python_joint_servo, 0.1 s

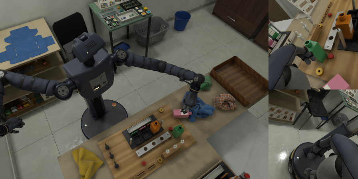R joints 59 141 -75 109 120 -113 -166, 30 -558 1020, 1 0 -100, -71 70 0, 20, tips 14 29 124, 23 65 125, 6 64 125, -10 40 66, -21 39 60. L joints 63 47 -30 66 89 -94 -45, 600 360 985, -8 -9 -99, -55 84 -3, 64, tips 15 -10 124, 24 -89 125, 6 -89 125, -9 -40 66, -21 -39 59. Torso joints 647. Base. Camera 787 -288 2056, -41 37 -83, 66 75 1
right.servo_j([1.030, 2.460, -1.318, 1.901, 2.090, -1.968, -2.894])
right.gripper.move(0.020)
right.move_thumb(0.014, 0.029, 0.124)
right.move_index(0.023, 0.065, 0.125)
right.move_middle(0.006, 0.064, 0.125)
right.move_ring(-0.010, 0.040, 0.066)
right.move_little(-0.021, 0.039, 0.060)
left.servo_j([1.092, 0.821, -0.526, 1.146, 1.553, -1.649, -0.781])
left.gripper.move(0.064)
left.move_thumb(0.015, -0.010, 0.124)
left.move_index(0.024, -0.089, 0.125)
left.move_middle(0.006, -0.089, 0.125)
left.move_ring(-0.009, -0.040, 0.066)
left.move_little(-0.021, -0.039, 0.059)
torso.move(0.647)
base.move(0.000, 0.000, 0.000)

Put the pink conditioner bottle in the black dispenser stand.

right.servo_j([1.029, 2.460, -1.317, 1.902, 2.091, -1.968, -2.893])
left.servo_j([1.115, 0.782, -0.540, 0.938, 1.523, -1.630, -0.843])
left.gripper.move(0.067)
left.move_thumb(0.015, -0.005, 0.124)
left.move_index(0.024, -0.088, 0.125)
left.move_middle(0.006, -0.088, 0.125)
left.move_ring(-0.010, -0.040, 0.067)
left.move_little(-0.021, -0.039, 0.060)
